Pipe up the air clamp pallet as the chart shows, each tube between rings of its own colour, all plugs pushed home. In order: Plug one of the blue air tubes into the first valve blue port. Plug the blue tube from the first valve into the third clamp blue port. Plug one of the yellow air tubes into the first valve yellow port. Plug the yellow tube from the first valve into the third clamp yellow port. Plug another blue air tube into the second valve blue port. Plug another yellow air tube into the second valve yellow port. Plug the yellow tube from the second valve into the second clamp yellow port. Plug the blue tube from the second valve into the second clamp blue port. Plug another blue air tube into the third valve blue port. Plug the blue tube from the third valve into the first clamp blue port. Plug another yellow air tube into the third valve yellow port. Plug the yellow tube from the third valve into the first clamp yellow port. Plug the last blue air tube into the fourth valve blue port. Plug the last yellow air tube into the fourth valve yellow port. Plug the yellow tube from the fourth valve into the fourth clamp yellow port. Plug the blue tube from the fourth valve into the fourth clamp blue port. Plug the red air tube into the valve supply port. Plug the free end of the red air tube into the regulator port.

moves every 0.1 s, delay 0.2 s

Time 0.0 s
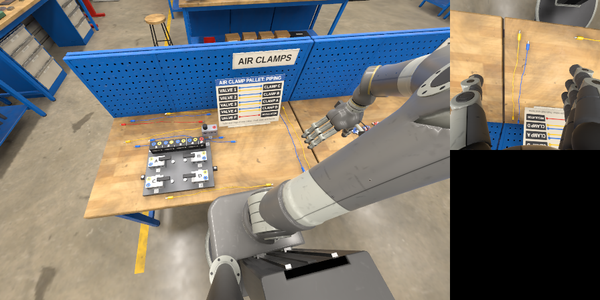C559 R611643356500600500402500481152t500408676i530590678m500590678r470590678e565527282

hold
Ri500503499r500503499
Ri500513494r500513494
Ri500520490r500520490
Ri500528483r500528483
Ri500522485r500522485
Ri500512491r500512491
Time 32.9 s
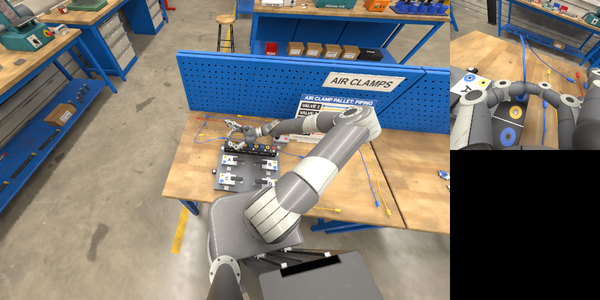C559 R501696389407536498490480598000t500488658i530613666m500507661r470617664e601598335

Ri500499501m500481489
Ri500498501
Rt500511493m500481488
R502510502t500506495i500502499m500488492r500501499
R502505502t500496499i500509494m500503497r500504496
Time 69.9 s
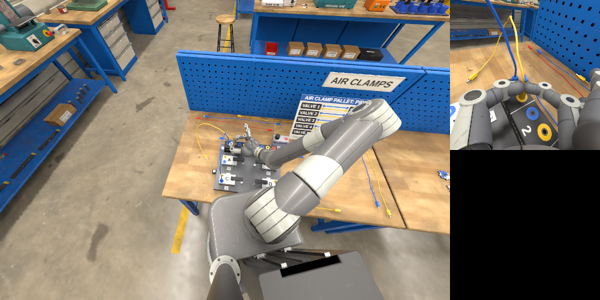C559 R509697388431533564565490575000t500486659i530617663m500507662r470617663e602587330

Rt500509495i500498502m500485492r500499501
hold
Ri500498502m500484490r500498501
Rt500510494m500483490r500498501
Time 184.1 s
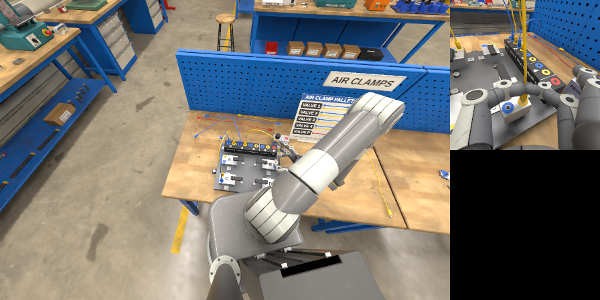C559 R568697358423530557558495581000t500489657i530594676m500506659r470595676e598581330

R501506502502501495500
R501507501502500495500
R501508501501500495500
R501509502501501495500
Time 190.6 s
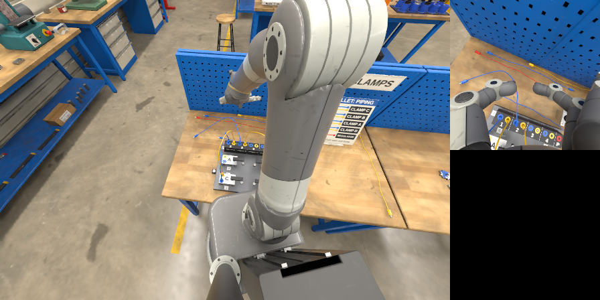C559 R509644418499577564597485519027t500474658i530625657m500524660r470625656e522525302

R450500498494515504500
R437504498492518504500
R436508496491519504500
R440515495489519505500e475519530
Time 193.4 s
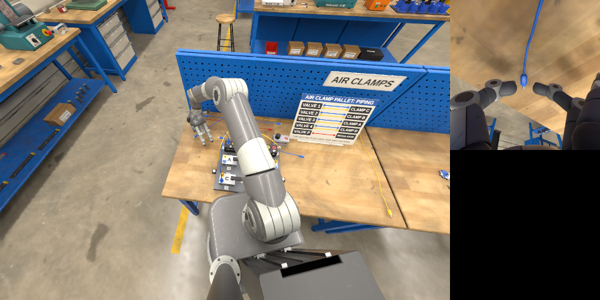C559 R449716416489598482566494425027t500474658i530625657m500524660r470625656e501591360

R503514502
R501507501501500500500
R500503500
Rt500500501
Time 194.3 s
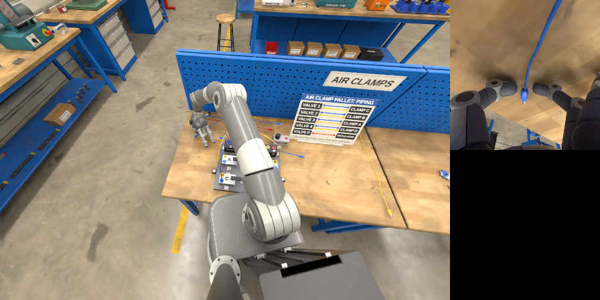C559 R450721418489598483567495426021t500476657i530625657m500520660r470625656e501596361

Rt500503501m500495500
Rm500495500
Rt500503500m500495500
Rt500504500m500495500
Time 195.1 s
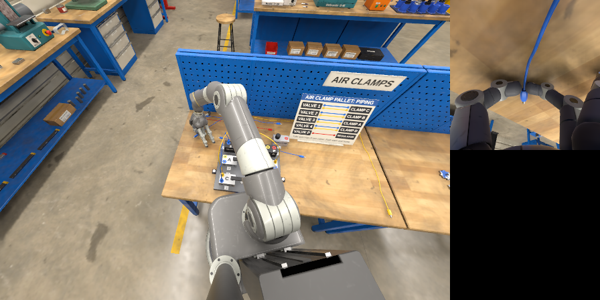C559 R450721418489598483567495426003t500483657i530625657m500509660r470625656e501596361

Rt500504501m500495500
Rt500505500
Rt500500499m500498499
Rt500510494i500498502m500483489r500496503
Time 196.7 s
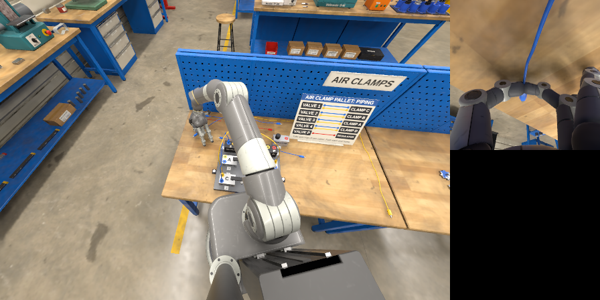C559 R450715417489598483567495426000t500488657i530609670m500505660r470602672e502591360

R500488500t500515491i500494504m500475482r500491504
R500495500t500512493i500497502m500479486r500491504
Rt500511494m500481487r500495502
Ri500503498r500500501
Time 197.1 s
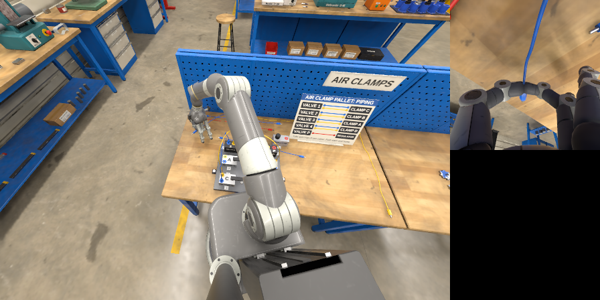C559 R450709417489598483567495426000t500488657i530604673m500505660r470592677e502587359

Rr500503499
Ri500503498
R500495499499499500500r500502499
R500487497499497500500
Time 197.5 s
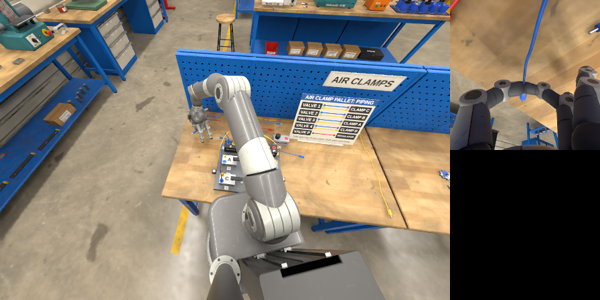C559 R450709417489598483567495426000t500488657i530604673m500505660r470592677e502587359

R499476495498494499500
R499466492497492499500r500501499
R499455490496489499500t500513492i500503498m500479485
R500446488495487498500e501479491
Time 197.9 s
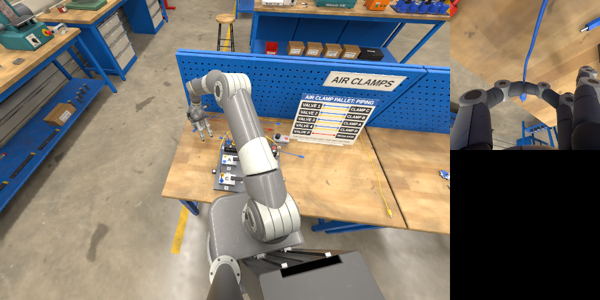C559 R450700415491597480573493432000t500488657i530604673m500505660r470593677e502582357

R501441487494485499500t500515490m500475481r500501500
R504440485493484499500t500518489m500472478
R506440483493484500500t500520487m500469474
R508440481493484501500t500522484m500466470
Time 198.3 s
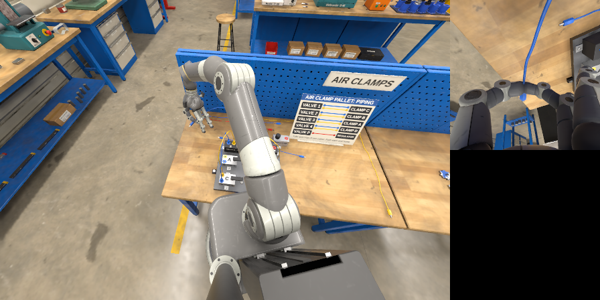C559 R451675409498596471586487450000t500488657i530604673m500505660r470595676e503571352

R513442478492484502500t500524482m500463466
R517445476492485504500
R522448474492485506500e522473485
R529451472492484508500
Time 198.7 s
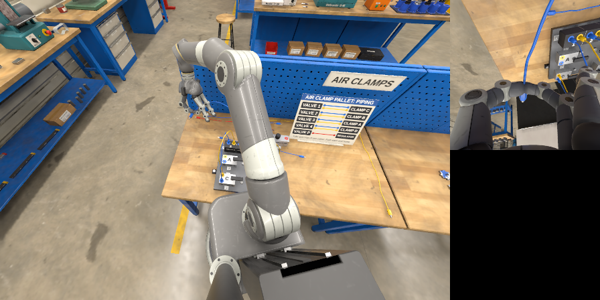C559 R456649399502593462596487473000t500488657i530605673m500505660r470595676e507559345

R535455472493484510500
R539460471493484511500
R543465470494484512500
R547469470495484513500
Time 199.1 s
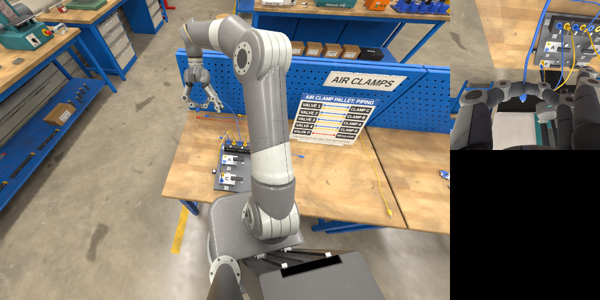C559 R471629387499589454600500498000t500488657i530605673m500505660r470595676e520545335

R550473470496483514500
R552478470498483515500
R555483471500484515500
R557488473502484515500
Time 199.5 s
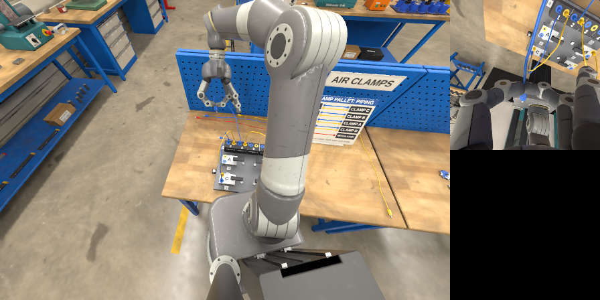C559 R492617374492586450595522522000t500488657i530605673m500505660r470595676e532533319

R559493477504485515500
R562498483506486515500
R564503488508489515500
R565507492509491515500
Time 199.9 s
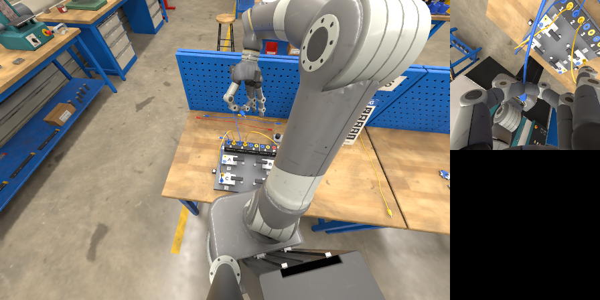C559 R518613364482587454580540545000t500488657i530605672m500505660r470595676e539525302

R564511494511493516500
R562515495513495516500e520500490
R560521493516497515500
R558527491518499515500
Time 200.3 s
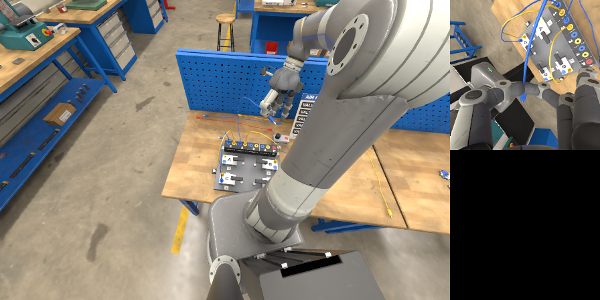C559 R545618361464587466563549560000t500488657i530605672m500505660r470595676e545524295

R553534489519501516500
R547541487521502516500
R540548486523504514500
R531553486524506513500
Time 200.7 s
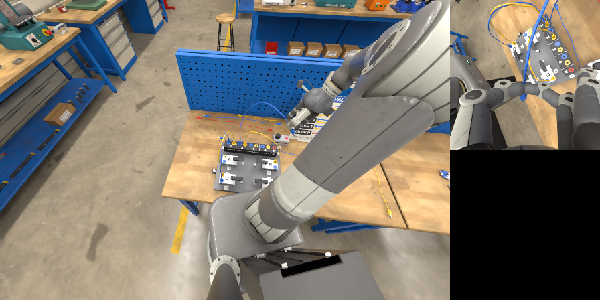C559 R568633357443581491551544574000t500488657i530605672m500505660r470595676e558527294

R521559487524508513500e553523492
R510562488524509512500e559531490
R500561490524509511500e557536491
R491556493522509509500e552540495
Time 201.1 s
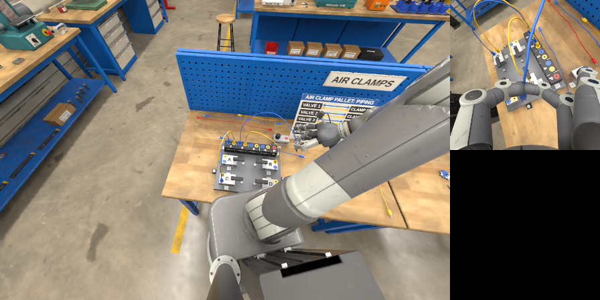C559 R578658352428564525552526581000t500488657i530605672m500505660r470595676e582538291

R485551495520510508500e547544499
R482546497518510507500e545547494
R482540498515509505500
R484530499512507503500
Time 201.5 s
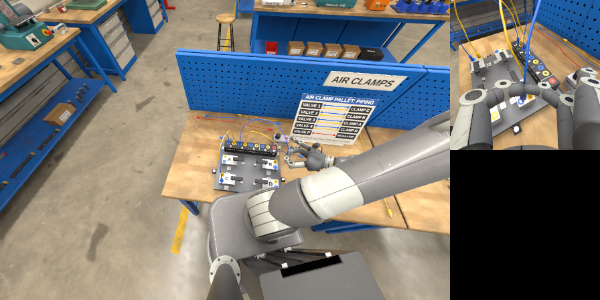C559 R573681351426542553561508579000t500488657i530605672m500505660r470595676e605558289

R487519500508505502500
R493509501503503501500
Rt500522484m500465469r500499500
R499500500t500519487i500500499m500468474r500495502
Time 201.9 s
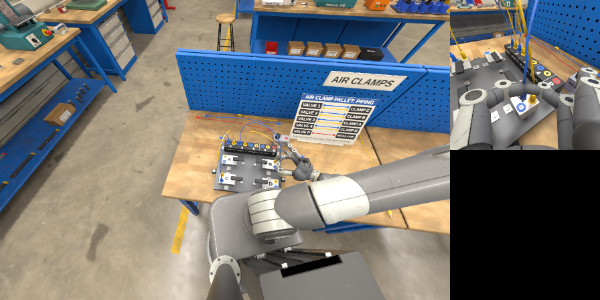C559 R568690351429531563567501574000t500489657i530605672m500505660r470595676e615572284

Rt500516490i500498501m500472479r500492503
Rt500513492m500476484r500492503
Rt500511493i500503498m500480486r500498501
R500500499501500500500i500506496r500503499
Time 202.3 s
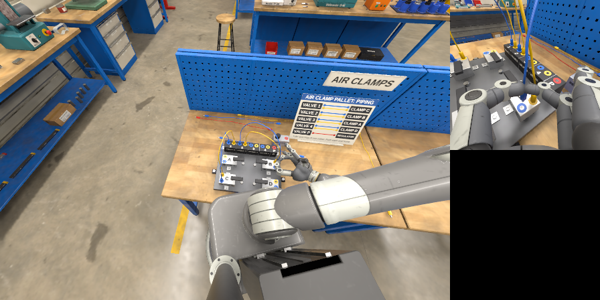C559 R568690351429532563567501574000t500488657i530599675m500505661r470588679e615572284

R502503497i500507495r500505498
R504506495502500500500i500508495r500505498
R504507495502500500500
R503507495r500503499
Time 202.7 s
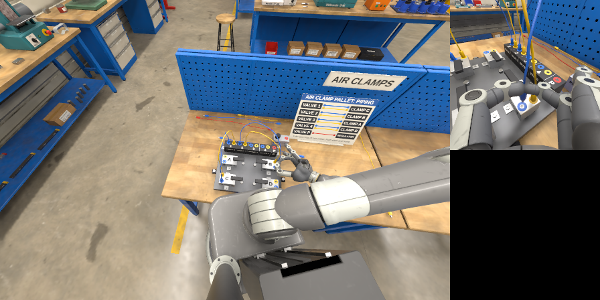C559 R569691350429530564567500574000t500488657i530600675m500505661r470591678e616574283

R500506498501500500500
R498506501
R498506503i500505497
R498505502
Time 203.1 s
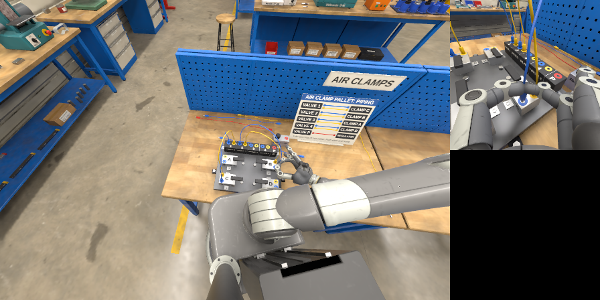C559 R569694349429529564567498574000t500488657i530603673m500505661r470594677e618578282

R498504501
R499504500
R500504500
R501505500t500514491m500476482
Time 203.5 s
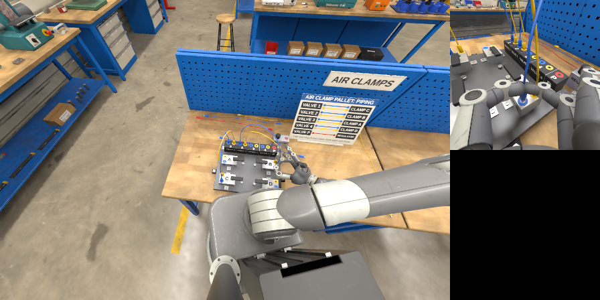C559 R568696349429529564567499574000t500488657i530607671m500505661r470594677e619580282

Rt500517489m500473479
Rt500519487m500469475
Rt500521485m500467471
Rt500523483m500464467
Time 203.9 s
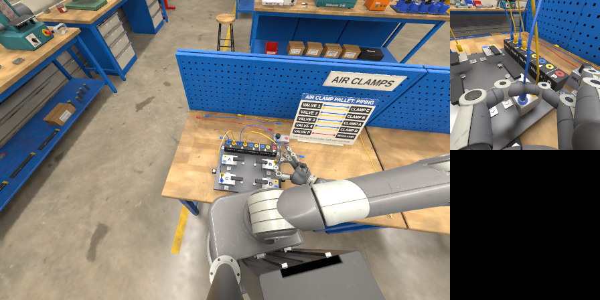C559 R569697349429529564567499574000t500488657i530608671m500505661r470594677e619580282

Rt500524482m500463465
hold
R500502499500500498500
R500503499500500496500
R500505500501500495500
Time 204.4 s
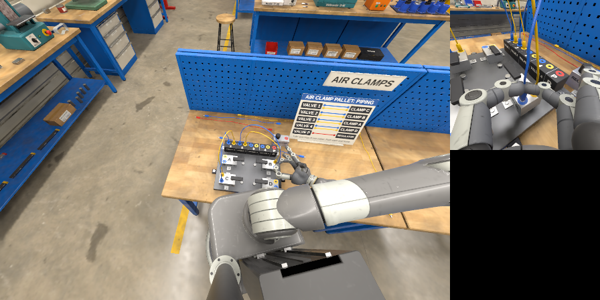C559 R569697349429529564567498574000t500488657i530608671m500505660r470594677e619580282

R500506500501500495500
R501506499501500495500
R502507499501500494500
R502508499501500494500
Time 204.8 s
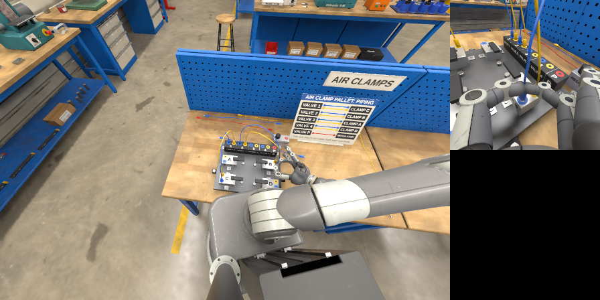C559 R568697350431533565567493574000t500488657i530608671m500505660r470594677e618578282

R502509499501500495500
R503512500500500496500
R502514500
R502514499m500463466
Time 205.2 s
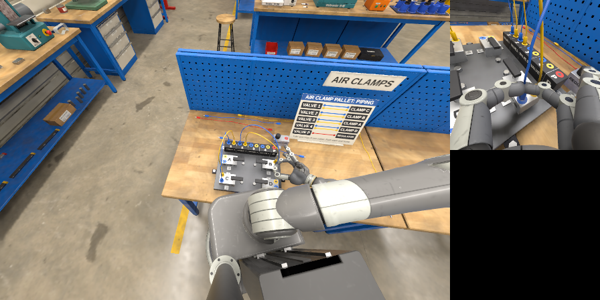C559 R568698350434536565566487574000t500488657i530608671m500505660r470594677e618577281

hold
Rm500462467
hold
hold
R503510500t500518487i500503498m500469474r500505497
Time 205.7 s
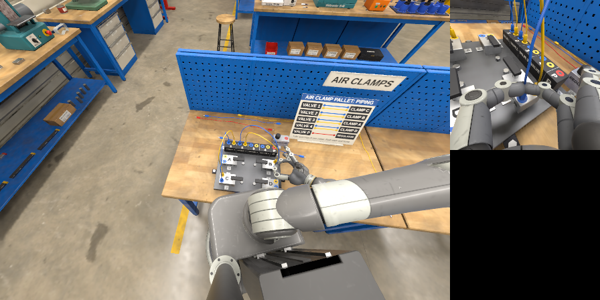C559 R568698350434537565566487574000t500489656i530608671m500506660r470594677e618577282

R503506500t500504496i500505496m500489490r500517491
R502503500t500490501i500513490m500512499r500522487
R502500499t500486502m500518501r500520487
R502499499501500500500t500484503i500511491m500520502r500515488
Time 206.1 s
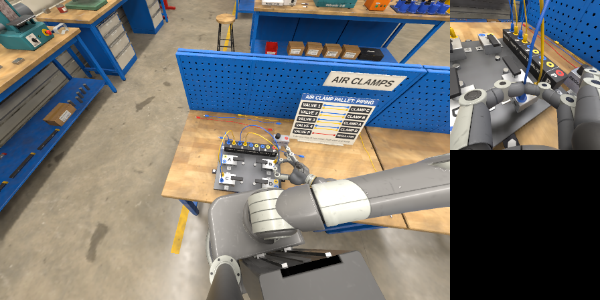C559 R568698350434537565566487574000t500487656i530611668m500507658r470608669e617576281

R500499499t500488502i500505496m500513502r500511492
R503499496t500496500i500505496m500504500
R509498492m500499500
R519496491496500498500t500501500i500505496
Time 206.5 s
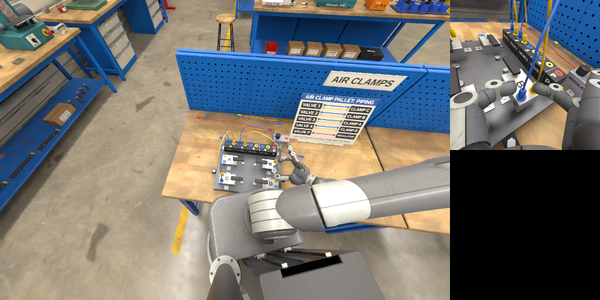C559 R569698348434537565566487574029t500473658i530620662m500525660r470624657e617576280

R527495493489500496500i500504496
R531495502482501493500
R532495511477502490500t500501500
R532496518475503487500
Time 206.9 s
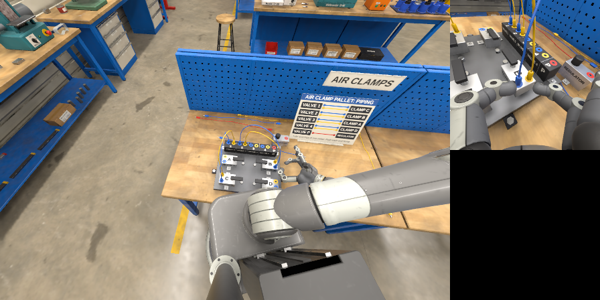C559 R580696346437551559566494575027t500474658i530624658m500524660r470625657e610565286

R531498522475504485500
R528502524477505484500e460476541
R526506524479506483500e465484535
R525510523480507482500e470491532
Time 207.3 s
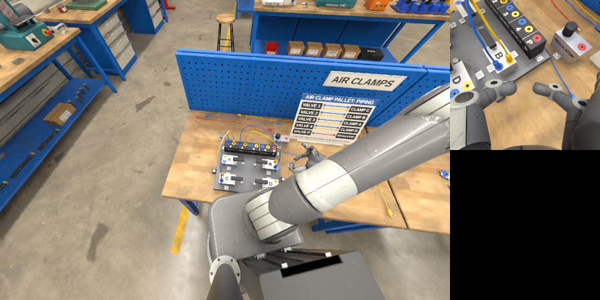C559 R594696354454580538571507570026t500474658i530625657m500524660r470625657e593551304

R523513523481507481500e472497534
R522515523482506480500e471504540
R521516523483506481500e468510546
R520517522484506482500e466517549
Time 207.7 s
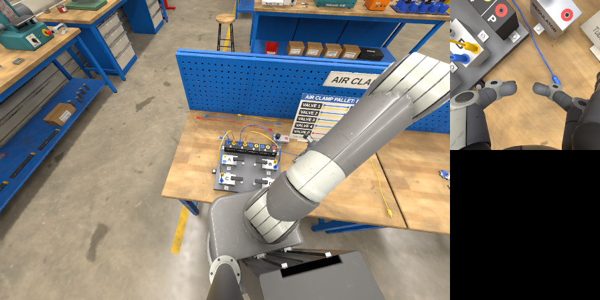C559 R605702364480597516579506561026t500474658i530625657m500524660r470625657e580550320

R519517520485505482500e464522549
R517517518486505483500e460528550
R513514515488504486500e463528543
R509509511491503490500e471523531
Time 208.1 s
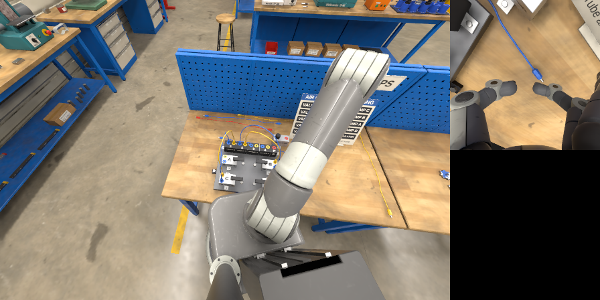C559 R614709372505600494585499553026t500474658i530625657m500524660r470625657e566559340

R506505505495502494500
R502503502
hold
hold
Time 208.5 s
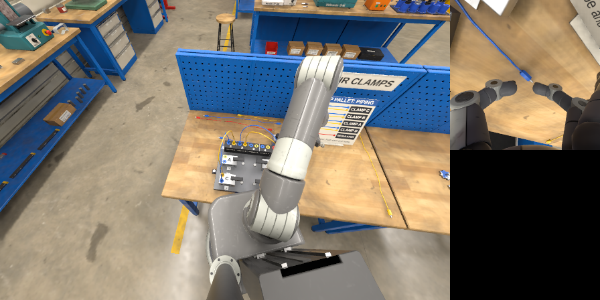C559 R617711375514598486587495550026t500474658i530625657m500524660r470625657e558566348

hold
hold
R497506500
R494513501
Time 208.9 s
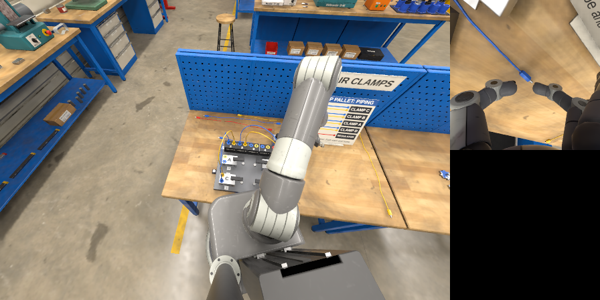C559 R617712375514598486586495550026t500474658i530625657m500524660r470625657e558566349

R492518502499500499500
R492519503499501499500
R494516501
R498511500
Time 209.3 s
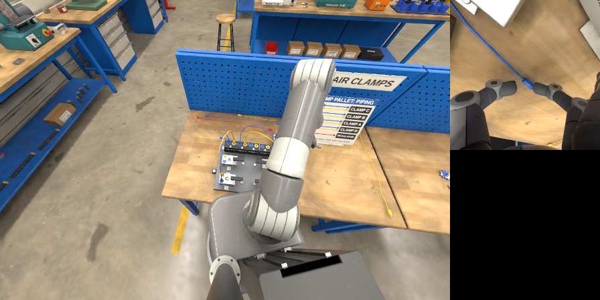C559 R614719376515598485587495549026t500474658i530625657m500524660r470625657e557571352

R500506500
hold
Rt500504501m500495500
hold
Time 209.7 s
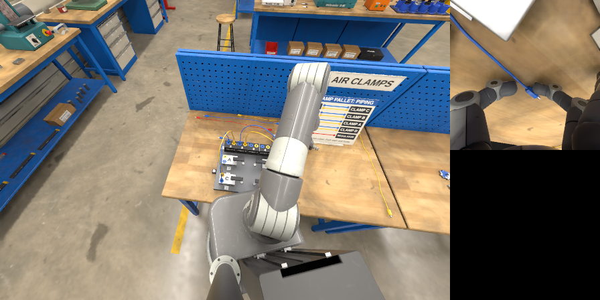C559 R614721376515598484587495549026t500475657i530625657m500524660r470625657e557573353

Rm500495500
Rt500503501m500495500
Rm500495500
Rt500503501m500495500
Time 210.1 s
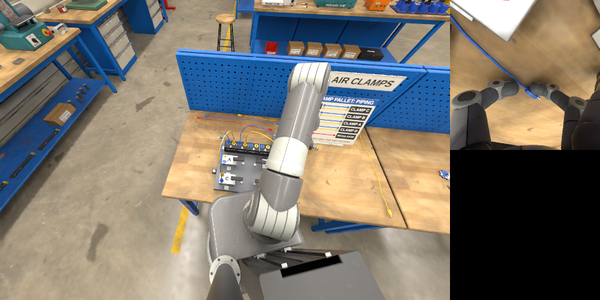C559 R614721376514598485587495549017t500478657i530625657m500518660r470625657e558573353

Rt500503501m500495500
Rt500504501m500495500
Rm500495500
Rt500504501m500495500
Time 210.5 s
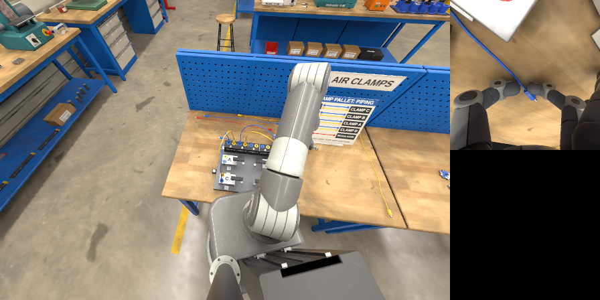C559 R614721376514598485587495549008t500481657i530625657m500512660r470625657e558573353

Rt500504501m500495500
Rt500504500m500494499
Rt500504500m500494499
Rt500504500
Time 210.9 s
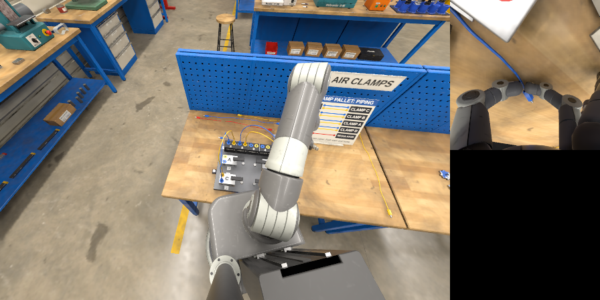C559 R614721376515598485587495549000t500485658i530625657m500508661r470625657e557573353

Rt500504498i500499501m500492495r500499501
Rt500514492i500494505m500477484r500494505
Rt500522484i500493506m500466470r500493506
Rt500524482i500492506m500463466r500492506
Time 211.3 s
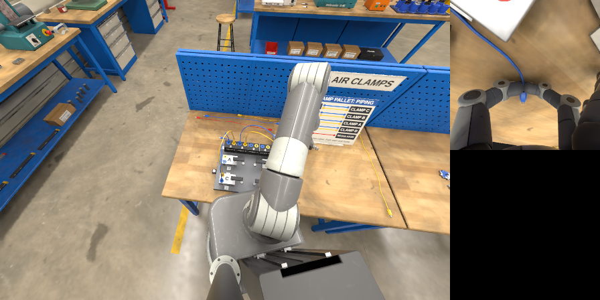C559 R614721376515598485587495549000t500486658i530623658m500506660r470623658e557573353

Ri500492506r500492506
Rt500524483i500492506r500492506
Ri500492506r500492505
Rr500492505
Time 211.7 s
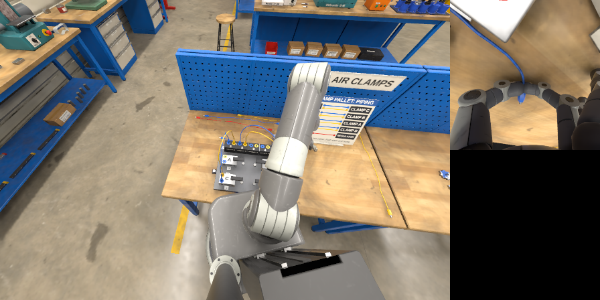C559 R614721376515598485587494549000t500487657i530617663m500505660r470613666e557573353

Ri500492505r500492505
R499502499t500524482i500492505m500463466r500492505
Ri500492505r500492505
Ri500492505r500492504
